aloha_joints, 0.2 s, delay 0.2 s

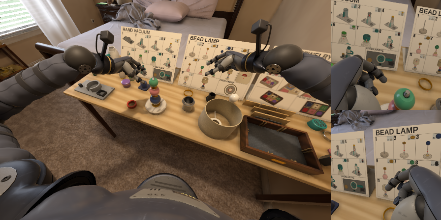R joints 89 56 -78 113 69 -45 91, 579 -101 243, 11 76 -64, 99 -14 0, 43, tips 15 7 125, 15 87 126, 6 44 74, -10 40 66, -21 39 59. L joints 67 70 -55 126 70 -54 83, 515 176 216, 13 -68 -72, -98 -18 -1, 37, tips 15 -11 124, 15 -82 125, 6 -43 74, -10 -40 66, -21 -40 59. Torso joints 573. Base. Camera 124 12 507, 60 10 -79, 16 -99 0
[1.172, 1.224, -0.965, 2.197, 1.219, -0.938, 1.457, 0.38, 0.015, -0.011, 0.124, 0.015, -0.082, 0.125, 0.006, -0.043, 0.074, -0.010, -0.040, 0.066, -0.021, -0.040, 0.059, 1.545, 0.980, -1.365, 1.969, 1.212, -0.784, 1.587, 0.45, 0.015, 0.007, 0.125, 0.015, 0.087, 0.126, 0.006, 0.044, 0.074, -0.010, 0.040, 0.066, -0.021, 0.039, 0.059, 0.573, 0.000, 0.000, 0.000]

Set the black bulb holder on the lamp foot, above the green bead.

[1.196, 1.230, -0.998, 2.196, 1.219, -0.924, 1.461, 0.38, 0.015, -0.011, 0.124, 0.015, -0.082, 0.125, 0.006, -0.043, 0.073, -0.010, -0.041, 0.065, -0.021, -0.040, 0.059, 1.541, 0.981, -1.367, 1.970, 1.207, -0.781, 1.589, 0.45, 0.015, 0.007, 0.125, 0.015, 0.087, 0.126, 0.006, 0.044, 0.074, -0.010, 0.040, 0.065, -0.021, 0.039, 0.059, 0.578, 0.000, 0.000, 0.000]
